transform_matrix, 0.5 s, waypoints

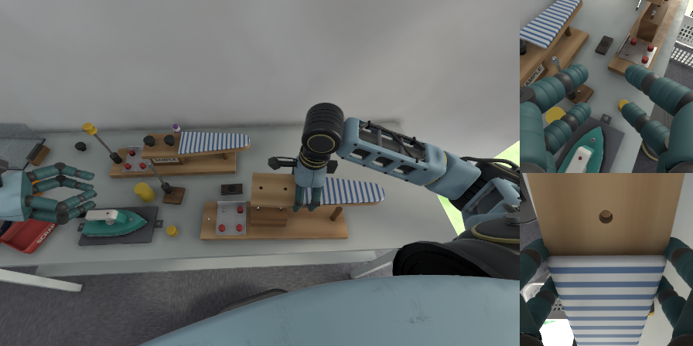R 351 -206 953, 0 0 -100, 94 -34 0, 84, tips 19 -50 131, 19 50 131, -19 47 132, -19 -46 131. L 431 251 1056, 15 -84 -53, -98 -18 0, 28, tips 19 22 131, 19 -22 131, -19 -22 131, -19 22 131. Base. Head -17 57. Camera 119 -20 1463, 52 -16 -84, -30 -96 0
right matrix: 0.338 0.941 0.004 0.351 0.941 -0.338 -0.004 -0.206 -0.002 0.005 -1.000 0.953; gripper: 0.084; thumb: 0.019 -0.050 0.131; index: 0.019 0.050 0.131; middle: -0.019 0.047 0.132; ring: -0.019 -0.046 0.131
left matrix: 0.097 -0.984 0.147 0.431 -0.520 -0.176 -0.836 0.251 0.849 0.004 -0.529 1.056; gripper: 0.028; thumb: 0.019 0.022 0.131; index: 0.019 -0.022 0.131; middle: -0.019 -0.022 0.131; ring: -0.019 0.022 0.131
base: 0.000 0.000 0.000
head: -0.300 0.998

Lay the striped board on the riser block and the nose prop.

right matrix: 0.288 0.958 -0.010 0.332 0.958 -0.288 0.000 -0.186 -0.003 -0.010 -1.000 0.939; gripper: 0.070; thumb: 0.019 -0.016 0.127; index: 0.019 -0.004 0.118; middle: -0.019 -0.005 0.117; ring: -0.019 0.006 0.116
left matrix: 0.097 -0.984 0.148 0.432 -0.520 -0.177 -0.836 0.251 0.849 0.004 -0.529 1.056; index: 0.019 -0.023 0.131; middle: -0.019 -0.021 0.131; ring: -0.019 0.021 0.131
